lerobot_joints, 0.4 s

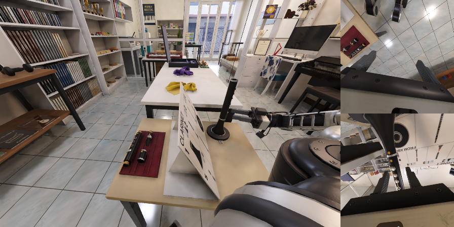R joints 78 108 -124 69 28 84 49, 282 -576 146, 83 56 -1, -56 83 -1, 46. L joints 128 46 -90 111 125 -105 70, 335 170 335, 0 0 -100, 0 100 0, 110. Torso joints 188. Base. Camera 110 -53 459, 66 -50 -57, -60 -80 0
{"right_j1.pos": 78.3, "right_j2.pos": 108.1, "right_j3.pos": -124.1, "right_j4.pos": 69.4, "right_j5.pos": 28.4, "right_j6.pos": 83.9, "right_j7.pos": 49.5, "right_grip.pos": 41, "left_j1.pos": 127.9, "left_j2.pos": 46.0, "left_j3.pos": -90.0, "left_j4.pos": 111.0, "left_j5.pos": 125.2, "left_j6.pos": -105.0, "left_j7.pos": 69.8, "left_grip.pos": 100, "t1.pos": 188.1, "forward.pos": 0.0, "left.pos": 0.0, "turn_left.pos": 0.0}

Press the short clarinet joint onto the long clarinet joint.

{"right_j1.pos": 79.1, "right_j2.pos": 111.4, "right_j3.pos": -123.2, "right_j4.pos": 71.0, "right_j5.pos": 25.9, "right_j6.pos": 84.6, "right_j7.pos": 50.6, "right_grip.pos": 41, "left_j1.pos": 127.8, "left_j2.pos": 46.1, "left_j3.pos": -90.1, "left_j4.pos": 111.2, "left_j5.pos": 125.1, "left_j6.pos": -104.9, "left_j7.pos": 69.8, "left_grip.pos": 100, "t1.pos": 188.7, "forward.pos": 0.1, "left.pos": 0.0, "turn_left.pos": 0.0}
